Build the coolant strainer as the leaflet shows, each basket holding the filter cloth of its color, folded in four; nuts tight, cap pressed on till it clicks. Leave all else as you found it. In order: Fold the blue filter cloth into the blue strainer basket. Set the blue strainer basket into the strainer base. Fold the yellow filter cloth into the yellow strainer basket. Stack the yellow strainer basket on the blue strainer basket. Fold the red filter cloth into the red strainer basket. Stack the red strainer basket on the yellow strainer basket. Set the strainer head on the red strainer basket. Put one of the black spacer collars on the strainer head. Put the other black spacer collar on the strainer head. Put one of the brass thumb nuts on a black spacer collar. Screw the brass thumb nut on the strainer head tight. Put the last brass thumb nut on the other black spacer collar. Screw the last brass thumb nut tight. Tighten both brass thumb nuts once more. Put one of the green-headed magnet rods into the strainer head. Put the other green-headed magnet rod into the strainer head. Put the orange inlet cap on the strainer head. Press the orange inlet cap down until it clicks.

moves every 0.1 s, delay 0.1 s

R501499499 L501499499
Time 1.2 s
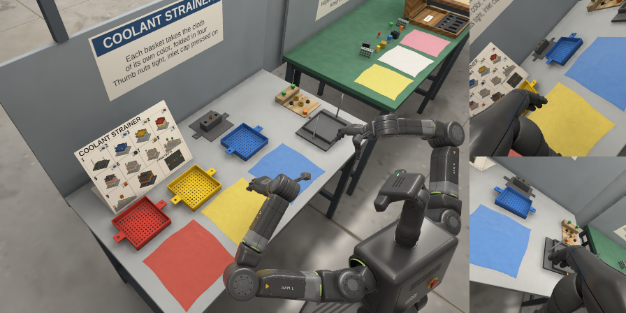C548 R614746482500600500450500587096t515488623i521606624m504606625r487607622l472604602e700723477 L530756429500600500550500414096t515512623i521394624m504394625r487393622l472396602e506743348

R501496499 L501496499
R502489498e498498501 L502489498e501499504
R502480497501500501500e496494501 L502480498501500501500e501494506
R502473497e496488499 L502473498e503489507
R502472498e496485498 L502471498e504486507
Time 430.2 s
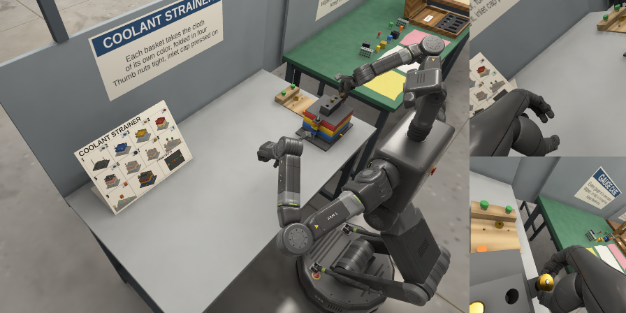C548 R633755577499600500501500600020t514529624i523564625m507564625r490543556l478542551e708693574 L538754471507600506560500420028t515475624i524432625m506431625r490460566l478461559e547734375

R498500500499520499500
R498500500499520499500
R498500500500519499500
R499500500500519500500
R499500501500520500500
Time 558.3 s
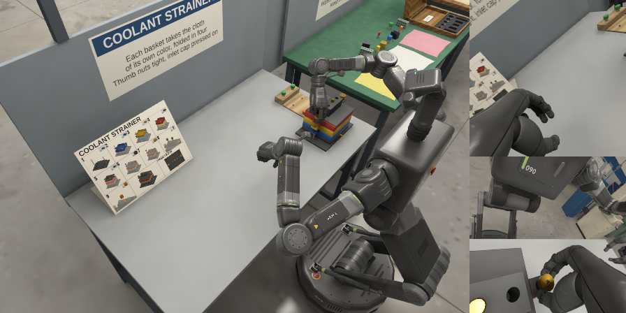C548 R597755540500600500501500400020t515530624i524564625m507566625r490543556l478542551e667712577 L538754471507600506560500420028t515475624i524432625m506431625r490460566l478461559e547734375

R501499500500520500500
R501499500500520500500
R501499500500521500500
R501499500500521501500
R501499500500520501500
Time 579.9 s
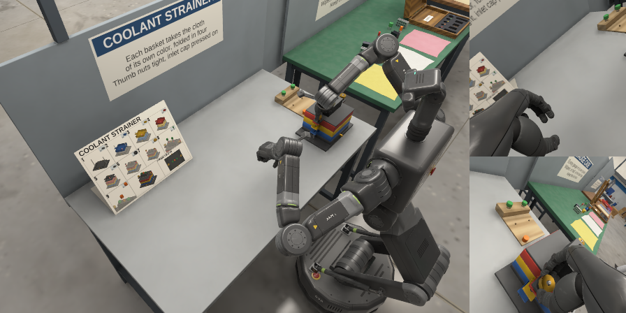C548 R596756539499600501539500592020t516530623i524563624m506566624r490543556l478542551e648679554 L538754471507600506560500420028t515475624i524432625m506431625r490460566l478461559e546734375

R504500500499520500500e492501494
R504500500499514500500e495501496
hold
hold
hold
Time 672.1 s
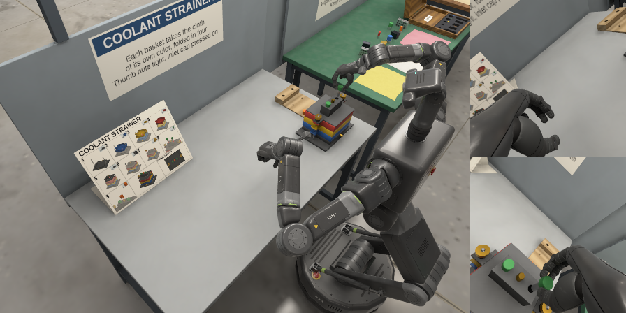C548 R622733564499600500419500558015t516532624i524561625m506562625r490543556l478542551e717699574 L538754471507600506560500420028t515475624i524432625m506431625r490460566l478461559e547734375

hold
R500500500
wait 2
Rt500524491
R500499500
hold
R500500500
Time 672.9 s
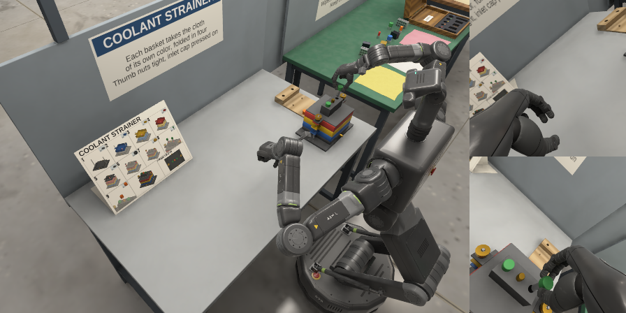C548 R622734564500600500418500558015t515532624i524561625m506563625r490543556l478542551e717699574 L538754471507600506560500420028t515475624i524432625m506431625r490460566l478461559e547734375

R500502501
R500503501
R500504501
R500504500
R501504500
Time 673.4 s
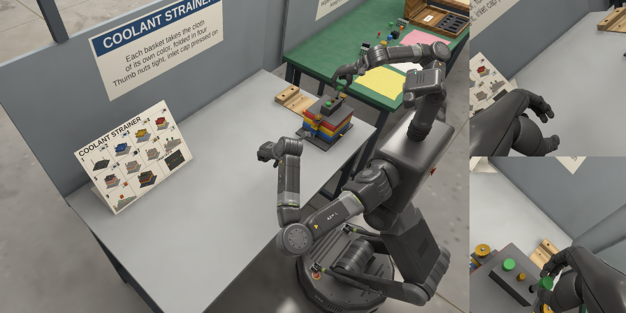C548 R621735564499600500418500558015t515532624i524561625m506563625r490543556l478542551e716699574 L538754471507600506560500420028t515475624i524432625m506431625r490460566l478461559e547734375

R501503500
R501502500
R500502500
R500503500
R500503500
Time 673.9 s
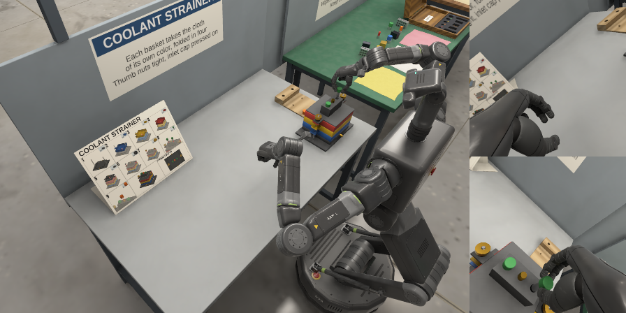C548 R621737564499600500419500558015t515532624i524561625m506563625r490543556l478542551e717700574 L538754471507600506560500420028t515475624i524432625m506431625r490460566l478461559e547734375

R501503500
R501503500
R500504500
R500503500
hold
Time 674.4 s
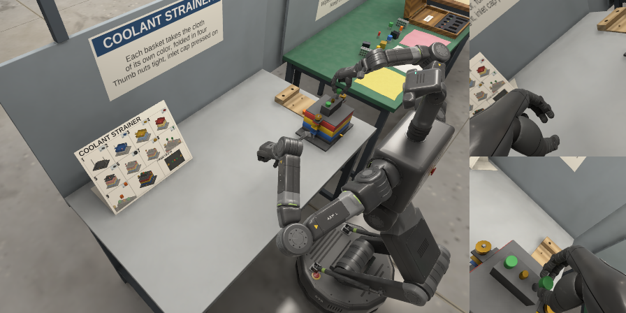C548 R621739564500600500419500558015t515532624i524561625m506563625r490543556l478542551e717701575 L538754471507600506560500420028t515475624i524432625m506431625r490460566l478461559e547734375

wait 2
R500501500
R500504500
R500507500
R501508500
R501507500
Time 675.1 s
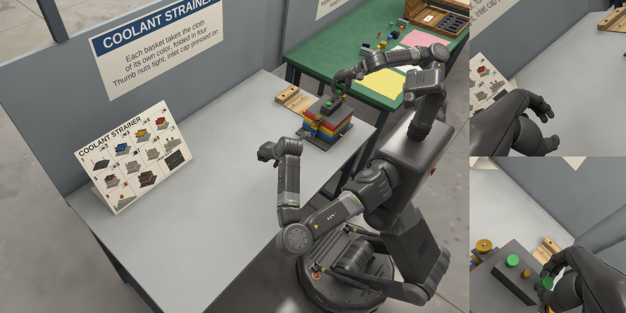C548 R621741564500600500418500558015t515532624i524561625m506563625r490543556l478542551e717702575 L538754471507600506560500420028t515475624i524432625m506431625r490460566l478461559e547734375

R500507500
R500506500
R500506500
R500505500
R500504500e500497499
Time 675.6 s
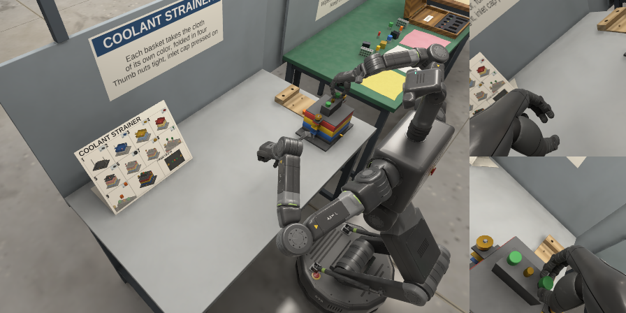C548 R621745564500600500418500558015t515532624i524561625m506563625r490543556l478542551e717703575 L538754471507600506560500420028t515475624i524432625m506431625r490460566l478461559e547734375

R501503500e501498499
R501502500
R501503500
R500504500
Rt502523492m500485493
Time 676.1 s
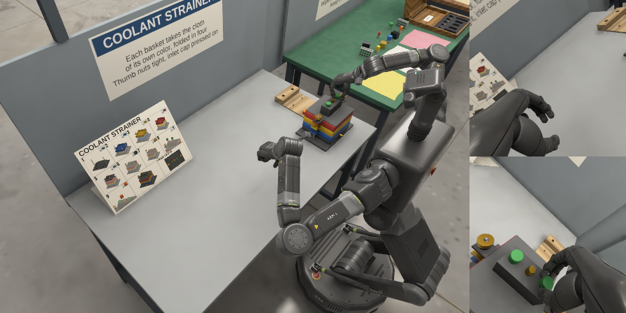C548 R621746564499600500418499558015t515532624i524561625m506563625r490543556l478542551e717703575 L538754471507600506560500420028t515475624i524432625m506431625r490460566l478461559e547734375

hold
hold
R501502501t501512497i499495499m499492497
R501501500t500501500i499500500m499500500
Rt500499500i500501500m499501500
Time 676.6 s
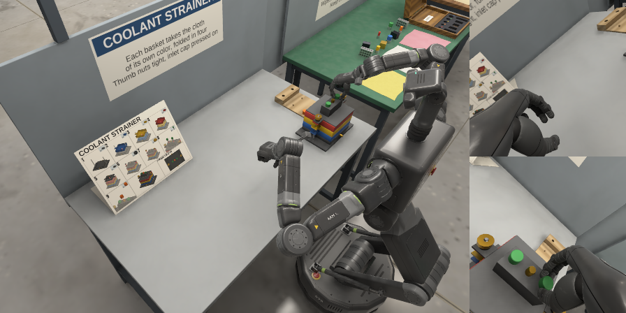C548 R621746564499600500418500558015t515532624i524561625m507563625r490543556l478542551e717703575 L538754471507600506560500420028t515475624i524432625m506431625r490460566l478461559e547734375

R501500500t500498500i500501500m500501500
R501497500t500498500i500502500m500501500
R501494500t500497500i500502500m500502500
R500488500t500496499i500504499m500504499
R500485500t500496500i500503500m500503500r500499501l500499501
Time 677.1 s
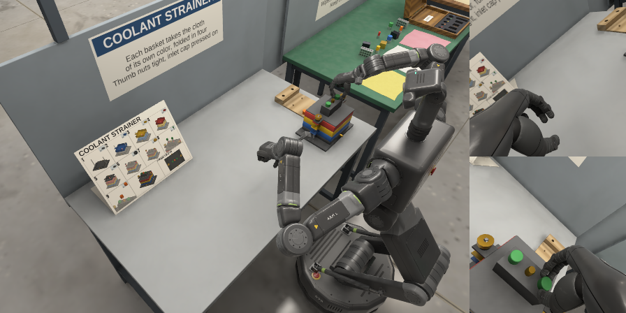C548 R621745564500600500418500558021t515529624i524564625m506566625r490543556l478542551e717703575 L538754471507600506560500420028t515475624i524432625m506431625r490460566l478461559e547734375

R500488500m500501500r500499502l501498503
Rr500498506l500498505
Ri499501500r500499504
Rr500497504
Rr500499505l501500502
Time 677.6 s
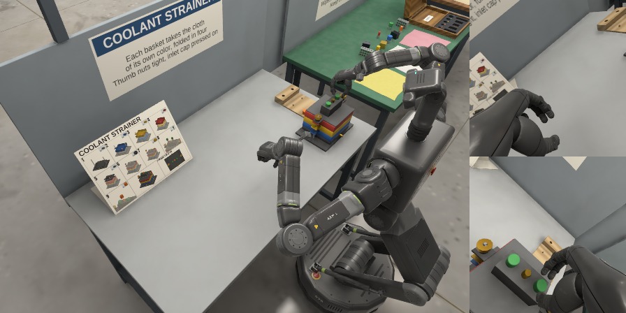C548 R621741564499600500418500558028t515525624i524567625m506568625r490541560l478539555e717701575 L538754471507600506560500420028t515475624i524432625m506431625r490460566l478461559e547734375

R498496503500498500500t500499500i500502500m500501500
R492491508500494500500l501500502
R488488512500490500500i500502500m500502500l500500502
R486489513500489500500t501499500r500500501
R487492513500489500500l500500502
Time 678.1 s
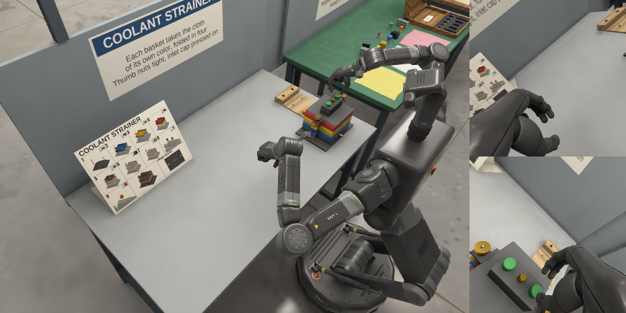C548 R619738567500600500415500552030t514524624i524570625m506569625r490540565l479539558e716701575 L538754471507600506560500420028t515475624i524432625m506431625r490460566l478461559e547734375

R488496513500488500500
R488499512500488500500
R488500512500488501500e494501502
R487500512499487501500e492500502
R487501512499486500500
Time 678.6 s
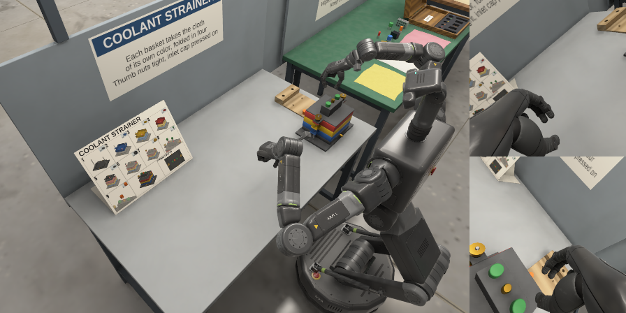C548 R612737573500600499406500534031t515524624i523570625m506570625r490540566l479539560e712702576 L538754471507600506560500420028t515475624i524432625m506431625r490460566l478461559e547734375

R486502512500485500500
R486502512500484501500
R486502512499484501500
R486502512499483500500
R487503511500483500500
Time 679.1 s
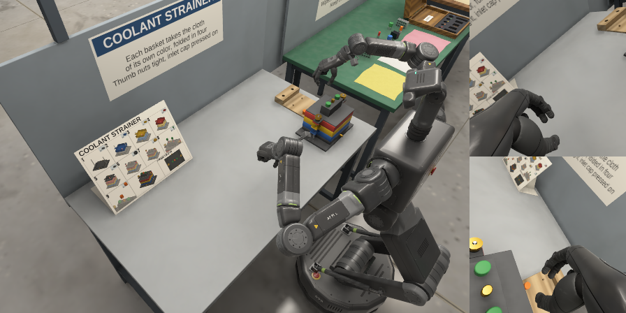C548 R605738579500600498400500508031t515524624i523570625m506570625r490540566l479539560e706703578 L538754471507600506560500420028t515475624i524432625m506431625r490460566l478461559e547734375

R487503510500482500500
R488504510499482501500
R489504509499482500500
R490506508499482500500e480504501
R491507507500482500500
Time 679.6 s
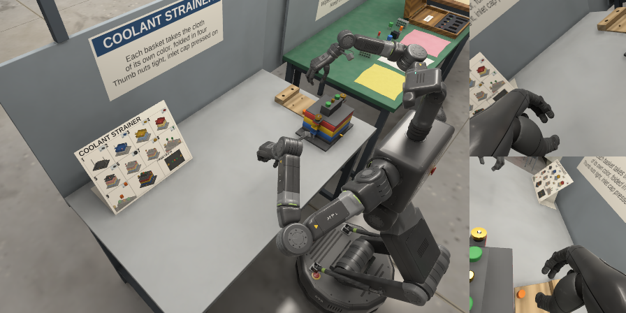C548 R599740584501600497402500478031t515524624i523570625m506570625r490540566l479539560e696706580 L538754471507600506560500420028t515475624i524432625m506431625r490460566l478461559e547734375

R492511507499483500500
R493515506499483500500
R494520505499483499500
R494522504499483499500
R495525503499484499500
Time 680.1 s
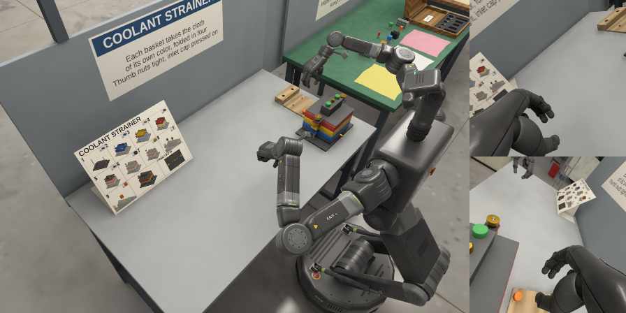C548 R594746588502600495413500450031t515524624i523570625m506570625r490540566l479539560e685710580 L538754471507600506560500420028t515475624i524432625m506431625r490460566l478461559e546734375

R497525502499485500500
R499524501500488500500
R500524500500492500500e491509499
R501524500500495500500e496507499
R501526499500497500500
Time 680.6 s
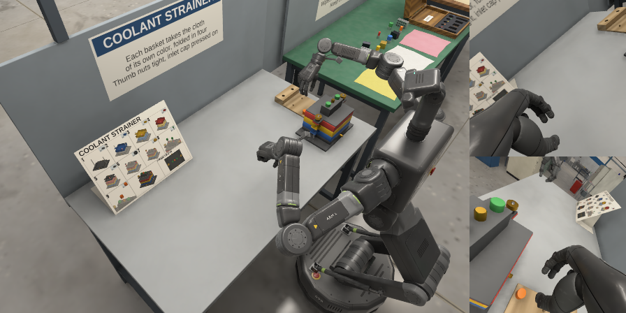C548 R592759589504600495427500432031t515524624i523570625m506570625r490540566l479539560e676717580 L538754471507600506560500420028t515475624i524432625m506431625r490460566l478461559e547734375

R502527498500497500500
R502527498
R502526498500498500500
R503527498500498500500
R503521498500498500500
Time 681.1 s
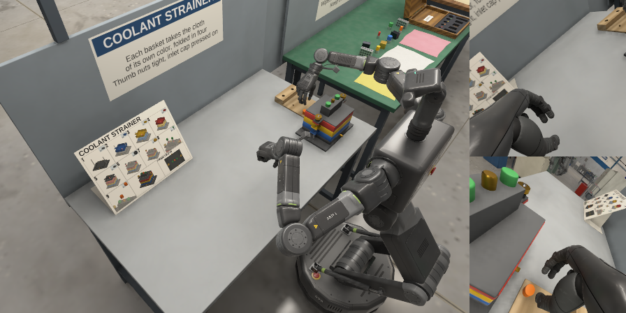C548 R593773588505600495430500429031t515524624i523570625m506570625r490540566l479539560e675723580 L538754471507600506560500420028t515475624i524432625m506431625r490460566l478461559e547734375

R502511499
hold
hold
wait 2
R502502499
R503507498
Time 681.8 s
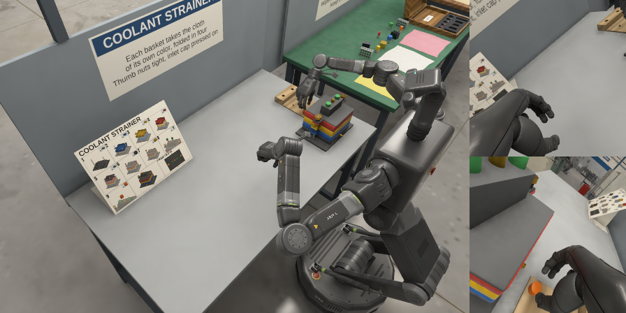C548 R593779587505600495431500427031t515524624i523570625m506570625r490540566l479539560e675726580 L538754471507600506560500420028t515475624i524432625m506431625r490460566l478461559e547734375

R503511499
R502513499
R501513500
R501513500e500503499
R501511500
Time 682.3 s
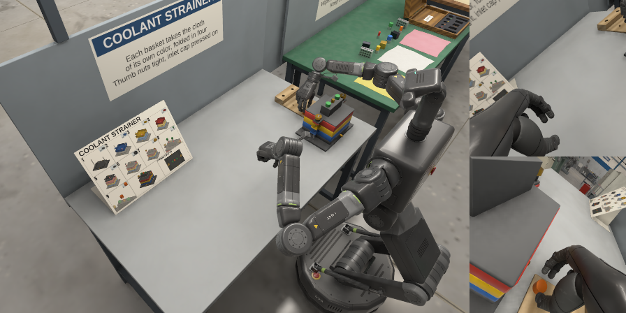C548 R594784587505600495431500427031t515524624i523570625m506570625r490540566l479539560e675729580 L538754471507600506560500420028t515475624i524432625m506431625r490460566l478461559e547734375

R501508499
R501506499
R501503500
hold
hold
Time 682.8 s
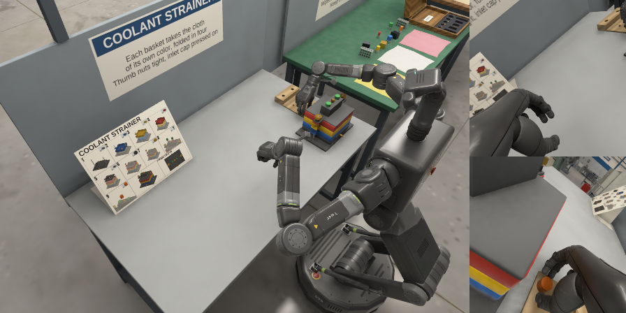C548 R594788587505600495431500427031t515524624i523570625m506570625r490540566l479539560e675730580 L538754471507600506560500420028t515475624i524432625m506431625r490460566l478461559e547734375

hold
R501499499
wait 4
Rt500503500i500498500m500497500
Rt500505500i500496500m500495500
hold
R501499499t500505500i500496500m500495500
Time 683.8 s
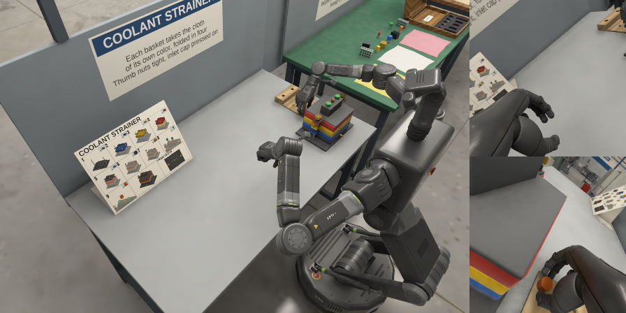C548 R594788587505600495431500427025t515527624i523568625m506567625r490540566l479539560e675730580 L538754471507600506560500420028t515475624i524432625m506431625r490460566l478461559e547734375

Rt500504500i500496500m500495500
Rt500504500i500496500m500495500
Rt499499500i500496500m500500499
Ri500496501m500501500
Ri500496500
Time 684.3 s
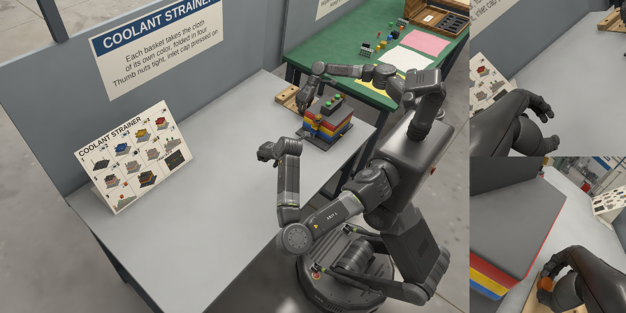C548 R594788587505600495431500427019t515529625i523562625m506563625r490540566l479539560e675730580 L538754471507600506560500420028t515475624i524432625m506431625r490460566l478461559e547734375

Ri500495500
Rt500502500i500497500m500499500
Rt501511497i499495498m500495498r500500499l500500499
Rt502517495i499493497m499493497r500500497l501500497
hold
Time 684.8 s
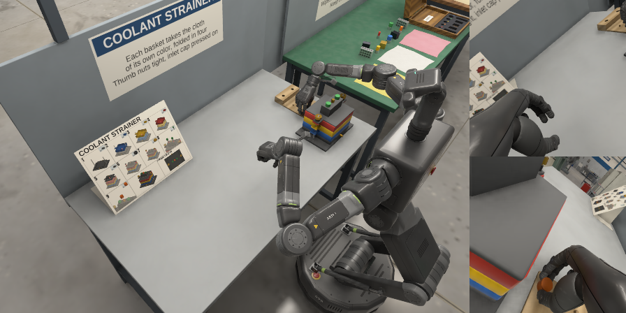C548 R594788587505600495431500427016t514530624i524559626m506563625r490540566l478539559e675730580 L538754471507600506560500420028t515475624i524432625m506431625r490460566l478461559e547734375

Rt502517495i499492497m499493497r500500497
Rt502519494i498490496m500491496r500500497l501500497
Rt503521493i498489496m500490496
Rr500500497
Rr500500497l500500498
Rl500500498
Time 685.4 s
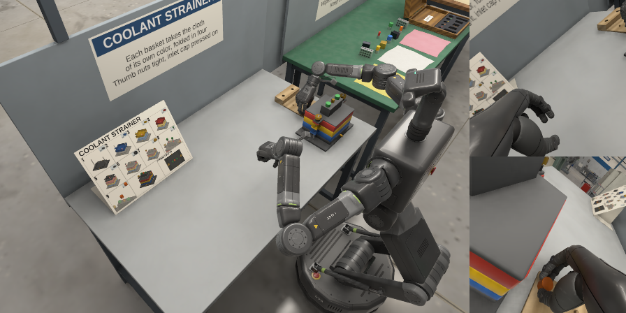C548 R594789587505600495431500427014t515531624i524558625m506562625r491540561l479539555e675730580 L538754471507600506560500420028t515475624i524432625m506431625r490460566l478461559e547734375

hold
Rr499501498l500501498
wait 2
R501497500
R501495500r500502499l500501499
R501493500
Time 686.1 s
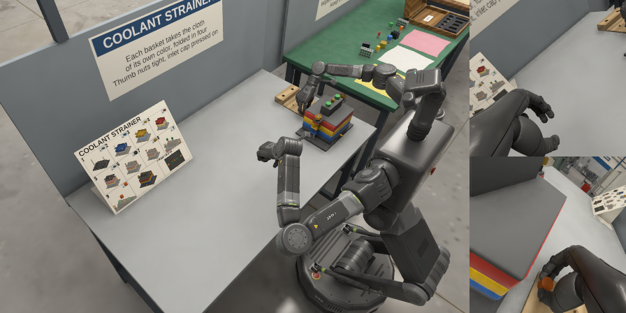C548 R594788587505600495431500427014t515531624i524558625m506562625r490540557l479540552e675730580 L538754471507600506560500420028t515475624i524432625m506431625r490460566l478461559e547734375

R501491500
R501488500
R501485500
R501481500
R501478500
